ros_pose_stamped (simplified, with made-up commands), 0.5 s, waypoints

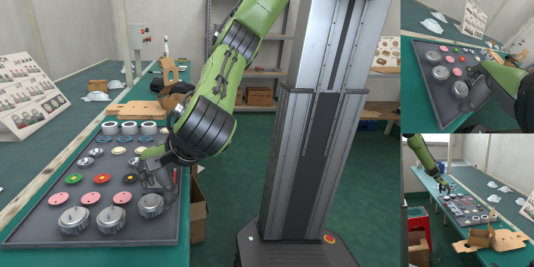R 317 -515 838, -6 -7 -100, -77 -63 9, 64, tips 15 8 124, 24 87 126, 7 86 125, -10 40 66. Base. Camera 697 -433 1150, -90 1 -43, 0 100 1
pose: {position: {x: 0.3172, y: -0.5153, z: 0.8378}, orientation: {x: 0.902, y: -0.429, z: -0.010, w: 0.044}}
gripper: {position: 0.0640}
thumb: {thumb_x: 0.0150, thumb_y: 0.0075, thumb_z: 0.1242}
index: {index_x: 0.0238, index_y: 0.0867, index_z: 0.1256}
middle: {middle_x: 0.0068, middle_y: 0.0864, middle_z: 0.1254}
ring: {ring_x: -0.0100, ring_y: 0.0401, ring_z: 0.0664}
base: {forward: 0.0000, left: 0.0000, turn_left: 0.000}

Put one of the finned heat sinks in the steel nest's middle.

pose: {position: {x: 0.2969, y: -0.5343, z: 0.8387}, orientation: {x: 0.946, y: -0.319, z: -0.006, w: 0.051}}
thumb: {thumb_x: 0.0152, thumb_y: 0.0074, thumb_z: 0.1242}
index: {index_x: 0.0237, index_y: 0.0874, index_z: 0.1256}
middle: {middle_x: 0.0068, middle_y: 0.0863, middle_z: 0.1254}
ring: {ring_x: -0.0100, ring_y: 0.0405, ring_z: 0.0663}
